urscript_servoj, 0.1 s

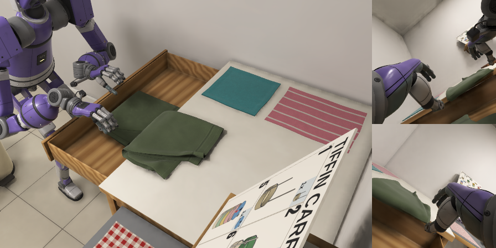R joints 45 26 -22 126 -12 -54 38, 587 -147 883, 70 3 -72, 72 5 70, 58, tips 15 10 124, 21 83 126, 3 84 125, -13 84 122. L joints 33 27 -58 136 -76 -66 70, 437 51 881, 88 2 -47, -47 -1 -88, 64, tips 15 -7 124, 22 -86 125, 4 -86 125, -13 -87 121. Torso joints 327. Base. Camera 1352 -728 1744, -43 59 -68, 82 57 -3
servoj([0.7849, 0.4622, -0.3905, 2.1931, -0.2122, -0.9366, 0.6619]) # right
rq_move(100) # right
set_thumb([0.015, 0.010, 0.124]) # right
set_index([0.021, 0.083, 0.126]) # right
set_middle([0.003, 0.084, 0.125]) # right
set_ring([-0.013, 0.084, 0.122]) # right
servoj([0.5719, 0.4656, -1.0079, 2.3662, -1.3196, -1.1553, 1.2236]) # left
rq_move(85) # left
set_thumb([0.015, -0.007, 0.124]) # left
set_index([0.022, -0.086, 0.125]) # left
set_middle([0.004, -0.086, 0.125]) # left
set_ring([-0.013, -0.087, 0.121]) # left
set_torso([0.327])
set_base([0.000, 0.000, 0.0000])

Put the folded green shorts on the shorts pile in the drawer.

servoj([0.7676, 0.4414, -0.3940, 2.1690, -0.2485, -0.8960, 0.6763]) # right
rq_move(83) # right
set_thumb([0.015, 0.007, 0.124]) # right
set_index([0.021, 0.086, 0.126]) # right
set_middle([0.004, 0.087, 0.125]) # right
set_ring([-0.013, 0.087, 0.122]) # right
servoj([0.6761, 0.4047, -0.9316, 2.3118, -1.1183, -1.1507, 1.1256]) # left
rq_move(74) # left
set_thumb([0.015, -0.005, 0.124]) # left
set_index([0.022, -0.088, 0.125]) # left
set_middle([0.004, -0.088, 0.125]) # left
set_ring([-0.012, -0.089, 0.121]) # left
